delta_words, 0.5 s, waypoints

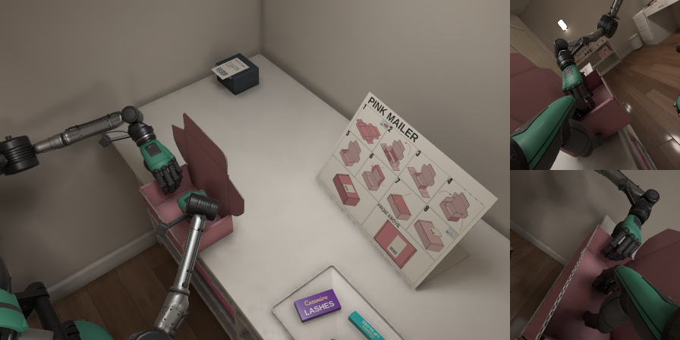R -188 1003 704, 9 99 7, -52 -1 85, 46, tips 14 18 124, 20 79 125, 4 80 125, -13 80 122, -27 82 110. L -285 989 817, 17 95 -24, -57 30 77, 19, tips 14 -33 123, 21 -67 125, 4 -67 125, -12 -68 121, -28 -66 109. Base. Camera 1820, -2 75 66, 100 2 0

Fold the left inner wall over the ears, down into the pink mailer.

R right 2 down 17 near 3 tipnear 1 open 3t501497500i500500501m500500500r500500500l500500500 L right 1 up 2 away 1 tipaway 2 tipleft 2 close 16t506474490i499516495m500509497r500501500l500503499 B500500500
